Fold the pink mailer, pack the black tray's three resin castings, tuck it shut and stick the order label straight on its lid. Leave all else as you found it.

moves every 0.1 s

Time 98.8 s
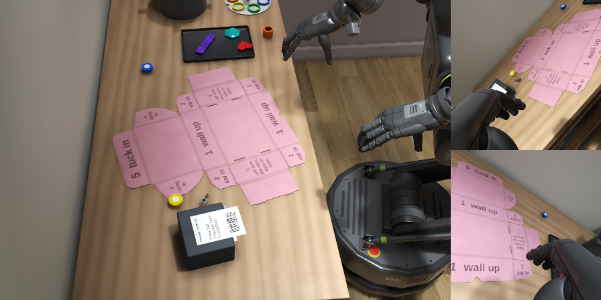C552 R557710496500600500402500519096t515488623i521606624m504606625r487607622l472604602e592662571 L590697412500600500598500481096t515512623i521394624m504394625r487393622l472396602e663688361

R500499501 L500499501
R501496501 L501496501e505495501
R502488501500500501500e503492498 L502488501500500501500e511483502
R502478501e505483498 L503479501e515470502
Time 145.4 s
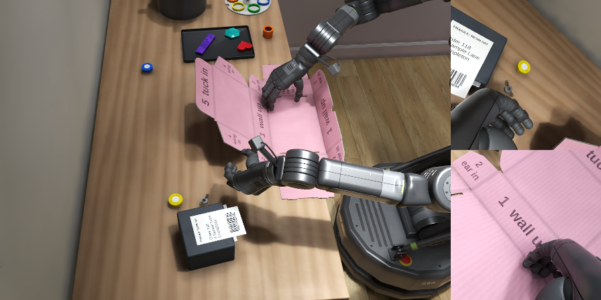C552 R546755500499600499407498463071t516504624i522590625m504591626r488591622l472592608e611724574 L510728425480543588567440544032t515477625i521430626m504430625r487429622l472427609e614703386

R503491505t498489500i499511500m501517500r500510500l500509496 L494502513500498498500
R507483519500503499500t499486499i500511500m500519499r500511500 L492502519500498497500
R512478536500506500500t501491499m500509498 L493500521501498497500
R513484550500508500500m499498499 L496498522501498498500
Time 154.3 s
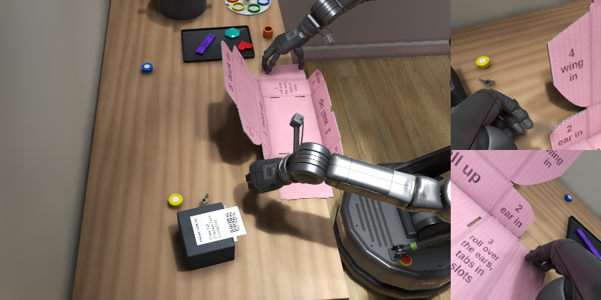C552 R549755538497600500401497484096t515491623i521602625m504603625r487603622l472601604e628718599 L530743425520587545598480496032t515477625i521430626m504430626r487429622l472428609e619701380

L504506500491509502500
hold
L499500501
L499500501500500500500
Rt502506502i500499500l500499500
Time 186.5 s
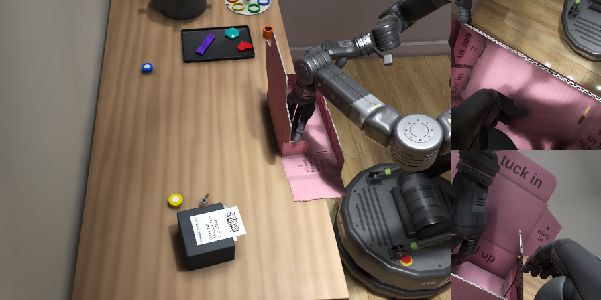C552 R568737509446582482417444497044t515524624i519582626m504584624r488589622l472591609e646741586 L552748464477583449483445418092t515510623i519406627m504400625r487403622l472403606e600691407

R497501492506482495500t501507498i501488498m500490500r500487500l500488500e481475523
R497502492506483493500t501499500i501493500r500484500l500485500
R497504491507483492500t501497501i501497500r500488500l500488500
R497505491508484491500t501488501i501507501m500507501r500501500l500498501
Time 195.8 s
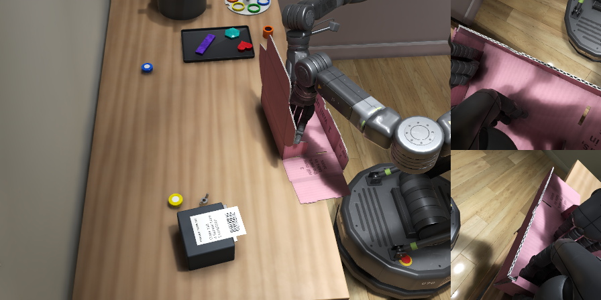C552 R558750508498598519512519402004t516536623i520555625m504557624r488561620l473562609e603708579 L551748463477583450485446417092t516512623i518408628m504401625r487403622l472403606e601691406

R500498499i498481491r500499500l499499500
Rt501530486i501480491l499499500
hold
R500498499i502479490m501493497r500499500l500498500
hold
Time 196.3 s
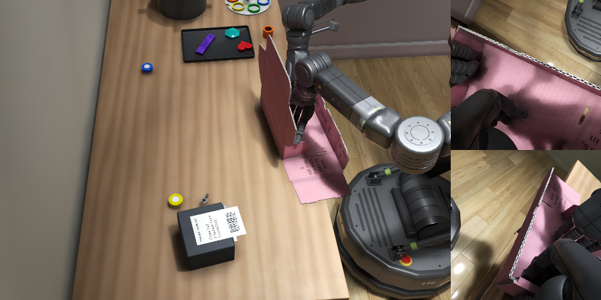C552 R558750508498598518512519402004t515537623i520555625m504557624r488560620l472561609e603707579 L551748463477583450485446417092t516512623i518408628m504401625r487403622l472403606e601691406

hold
Ri499480490r500499500l500498500
hold
Rt500528487i499481491
R500498501493497499500t500514495i501490496m500496498
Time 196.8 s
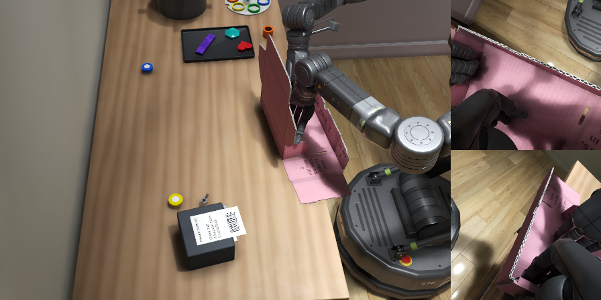C552 R558750508498598518512518402004t514536623i518555625m504557624r488559620l473559609e604708579 L551748463477583450485446417092t516512623i518408628m504401625r487403622l472403606e601691406

R499499504481492497500t501500500i502499500m500501500r500501500l500501500
R498499505481492497500t501499500i502501500r500502500l500502500
R499500502493495499500t500498500i501501500m500502500r500503500l500503500
R500499499t499497500i501501499m500502500r500503500l500504500
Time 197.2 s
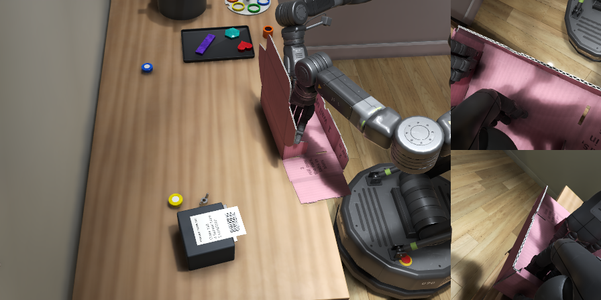C552 R558750509500600500520500402008t516535623i520558626m504559624r488561620l473560609e607711581 L551748463477583450485446417092t516512623i518408628m504401625r487403622l472403606e601691406

R501496499501500500500t500496500i500502499m500503500r500504500l500504500
R502489500498501500500t500492500i500510499m500508500r500508501l500508500
R503480501t500494501m500506501r500506501l500507500
R496473499i500507501m500505501r500503501
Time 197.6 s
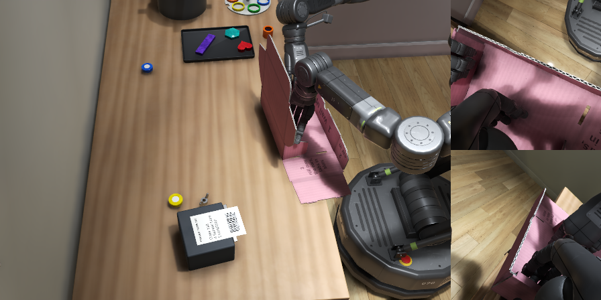C552 R558747509500600500520500402022t515528624i521566625m504565624r488568621l473568609e606710582 L551748463477583450485446417092t516512623i518408628m504401625r487403622l472403606e601691406

R485470496t500498501r500499501
R477474500
R477480508
R484490511
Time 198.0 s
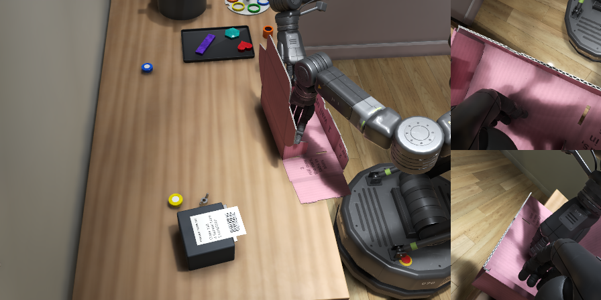C552 R551737509500600500520500402026t515526624i521568626m504567625r488567622l473570609e602704578 L552748463477584450485446417093t516512623i518408628m504401625r487403622l472403606e601691406

R492501507r499500500
R498508502
R500510500
R501508499
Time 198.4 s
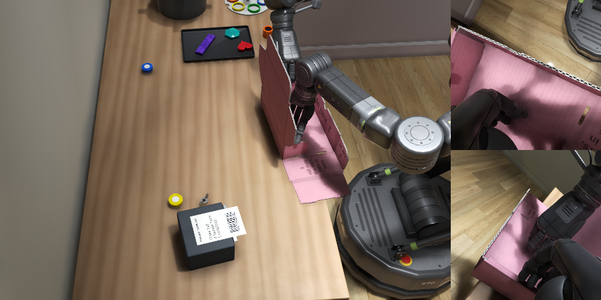C552 R549738511500600499520499402025t515526625i521567626m504566625r487567622l473570609e601704578 L552748463477583450485446417092t516512623i518408628m504401625r487403622l472403606e601691406

R501510500
R500512501
R500514501i501501500m500503502
R500515501i501502500
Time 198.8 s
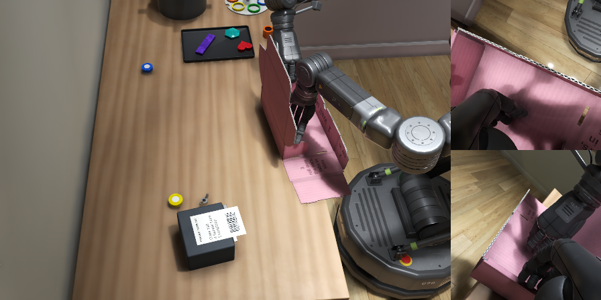C552 R549739511499600498520498402024t515526625i521565625m504565623r487567622l473570609e602705578 L552748463477584450485447417094t515512623i519406627m504400625r487403622l472403606e601692406

R500514502502500499500m499504503 L500507499499501499500
Ri500504501m499506504
hold
Ri500505502m499507505
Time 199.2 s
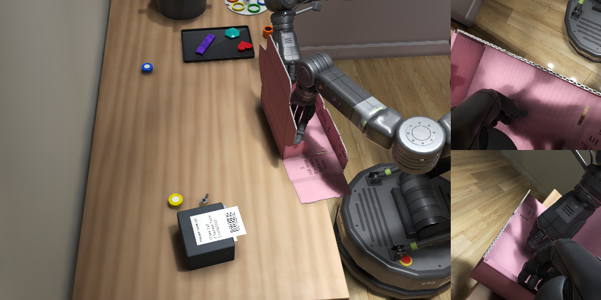C552 R549739510499600498520498402023t515526625i521565625m504564623r487567622l473570609e602705578 L552748463477584451484447417094t515512623i519406627m504400625r487403622l472403606e601692406

R501510503503501499500t500496500i501509501m499512505r500504500l500504500 Lt500492502i502493498
R504500503503505499500t500491500i501515501m499520505r500510500l500509500e503497509 Lt500488503i502495499m500501500
R508489502502511499500t500486500i500515500m500526505r500515500l500514500 L501504499
R510483494501520499500t500487500m500526504l500510500 L503492499t500487503i502495499m500502500r500501500l500501500
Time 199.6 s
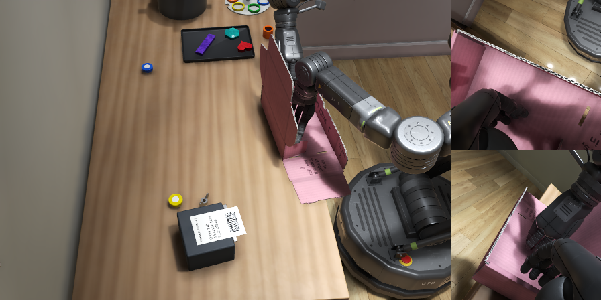C552 R551737511500600499511499401052t515516625i522582626m503585628r487579622l473581609e603704581 L552748463477584450484446417091t516510624i519406628m504401625r487403622l472403606e601692406

R510481486501527500500t500491500m501510499r500508500 L505480498500499500500t499487503i501496499
R510487479501531500500m500498498l500504500 L506473497504493501500t500488502m500502500
R510493476500532500500m500493498 L507474496507485503500i500501500r500501500e505489483
R508497475499531500500 L507481495508480503500t500507498i501496499l500504502
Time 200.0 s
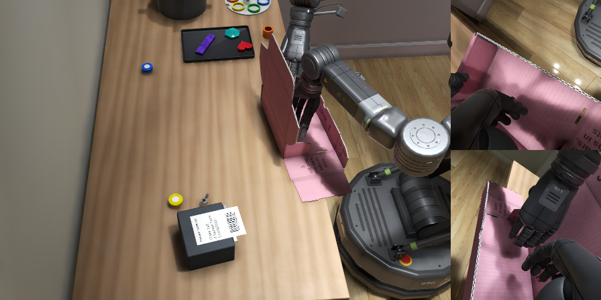C552 R554733504500600500471500404060t515509625i521585626m504586626r487584622l473587609e605704585 L554740462482586452496450413078t515496626i520403627m504403625r487404622l472404606e602689402

R505499483499520500500 L504489497506486503500t500504498i501501499m500506500r500506500l500516503
R502500492 Lt500497499i500507499m500512500r500511500l500520503
Lt500491499i500509499m500512500r500512500
R500500500500500500500 Lt500490500i500509499m500512500r500512500l500505500
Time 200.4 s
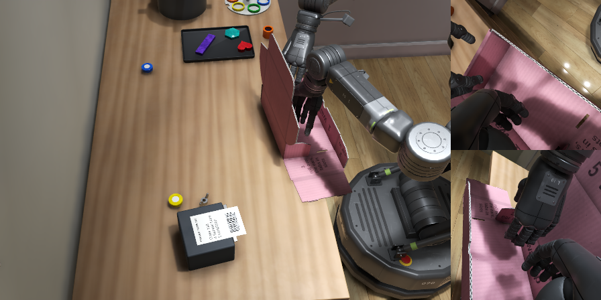C552 R554733500500600500459500409060t515509625i521585626m504585626r487584622l473587609e605705584 L555738462484587454504454411067t515494625i521410626m504414625r487416622l472424609e603688399

R501499500 Lt500490500i500510500m500512500r500512500l500504500
Lt500489500i500512500m500512500r500512500
Lt500490500i500512500m500507500r500505500
Lt500490500i500511500m500505500r500504500
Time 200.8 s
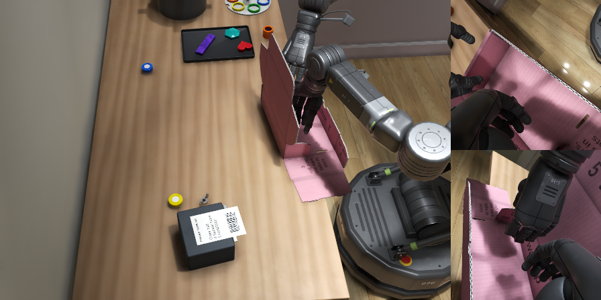C552 R554733500500600500459500409060t515509625i521585626m504585626r487584622l473587609e605705584 L555738462484587454504454411042t515482625i521424625m504427625r487427622l472427609e603688399

R503501491500511500500 L503495498504491502500t500490498i500505499m500504499
R506503479501527500500 L506488496510478504500t502476494i500512498m500509498
R507515473501531500500 L508485493513470505500t500499500i500502500m500501500
R504532478500520500500 L508486492513470505500t500494499i500505500m500502500
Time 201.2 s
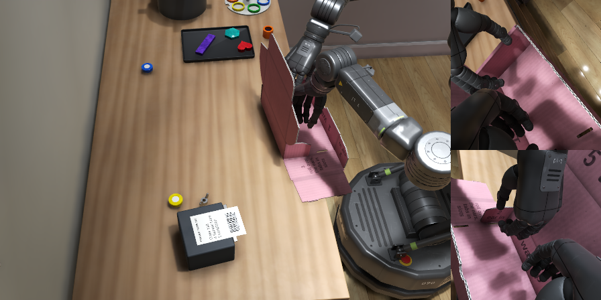C552 R556736493500600501434500425060t515509625i521585626m504585626r487584622l473587609e604707581 L557734461492592461531465412021t516469622i521432625m504432625r487429622l472427609e606688393

R500545488500508500500 L508490492512473505500t499511503i500496501m500496501
R498546497 L507491494511475504500
R499536500 L508492494510475504500
R500525502 L509493493510475504500i500499500
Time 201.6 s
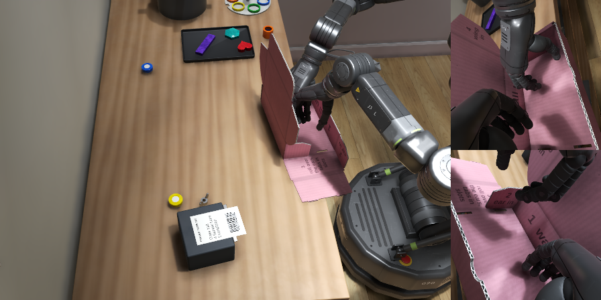C552 R555752492500600500432500427060t515509625i521585626m504585626r487584622l473587609e607715578 L560731458497596473562480424032t515476624i521430625m504429625r487429622l472427609e611690385

R501518502 L511495491511475505500
R502515502 L511497490511475505500e516505482
R502512502 L511498491510475504500
L510499491510475504500
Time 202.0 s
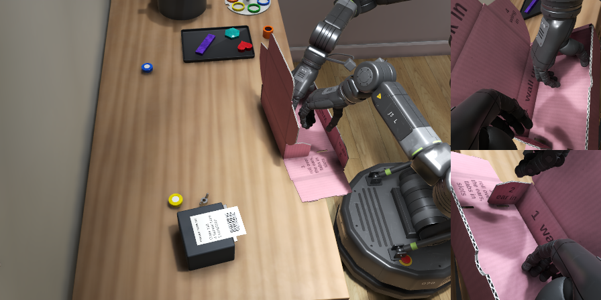C552 R555755492499600500432499427060t515509624i521584626m504584625r487584622l473587609e608716578 L564730455498599486584495447032t515477625i521430625m504429625r487429622l472427609e617692378

Ri500500499 L509501492511475504500
L509501491511475504500
Rm501501500 L508500493509478504500
L507499495507482503500
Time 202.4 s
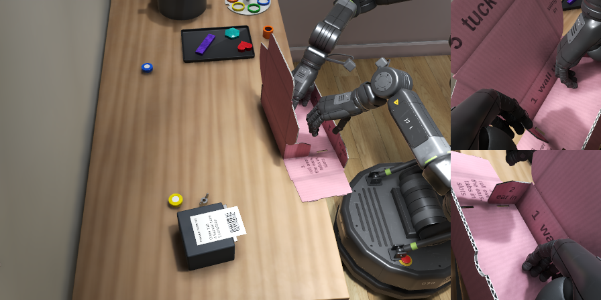C552 R555755492499600500432500427060t515509624i521584625m504584625r487584622l473587609e608716578 L568731453494600499597506475032t515477625i521430625m504429625r487429622l472427609e622697374

L504499497504489502500
Rt500501500i500500501 L502500498502495500500
hold
L500500501500500500500
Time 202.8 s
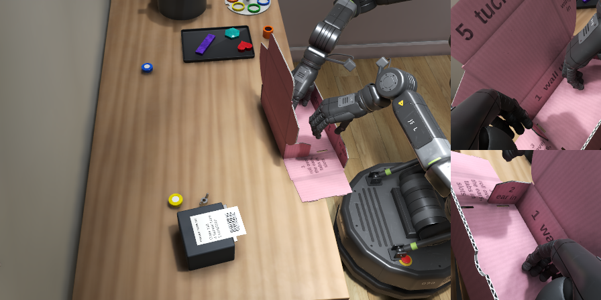C552 R555755492499600500432499427060t515509624i521584625m504584625r487584622l473587609e608716578 L569731452493600501598507483032t515477625i521430625m504429625r487429622l472427609e624698374

Rm500501501
hold
L500501499500499498500
Rt500502501m500501501 L503508494499497493500
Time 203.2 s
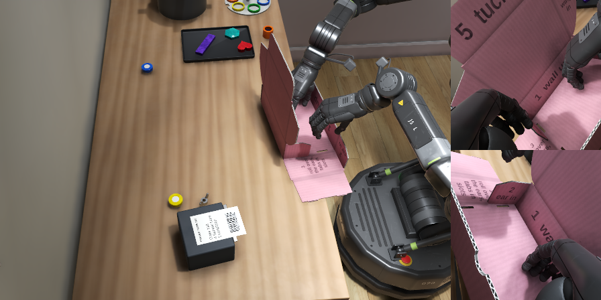C552 R555755492499600500432499427060t515509624i521584626m504584625r487584622l473587609e608716578 L569731452494600501598506484032t515477625i521430625m504429625r487429622l472427609e624698374

L508513489498494489500
L516512487498492486500
L521509490498493486500
L523513495498499485500
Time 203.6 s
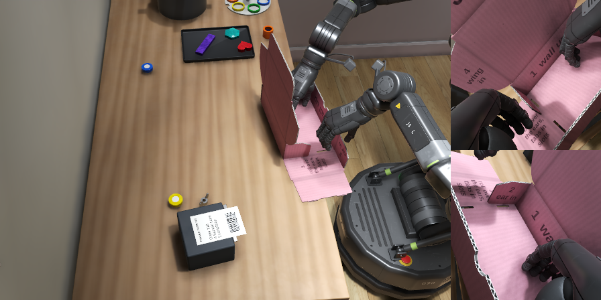C552 R555755492499600500432499427060t515509625i521584626m504584625r487584622l473587609e608716578 L576736447512599499599488492032t515477625i521430625m504429625r487429622l472427609e624698373

L520520500498505486500e501501500
L511527501499505490500
L501530500
Rt501502500m499501501 L494527499
